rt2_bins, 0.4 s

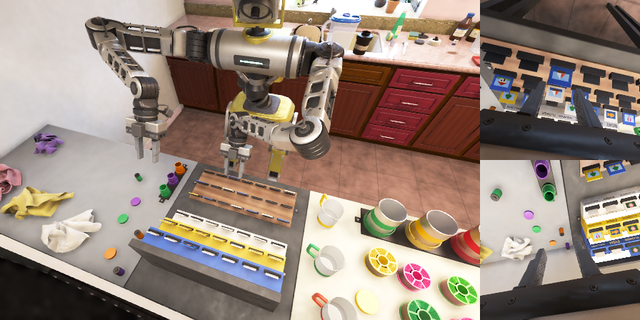R 439 -242 205, 48 0 -88, 0 100 0, 46. L 305 -12 39, 47 0 -89, 0 100 0, 46. Base. Camera 768 196 714, -60 -23 -76, -32 95 -3

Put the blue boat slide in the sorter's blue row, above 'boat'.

0 123 118 114 128 123 129 148 127 127 110 128 128 128 148 128 128 128
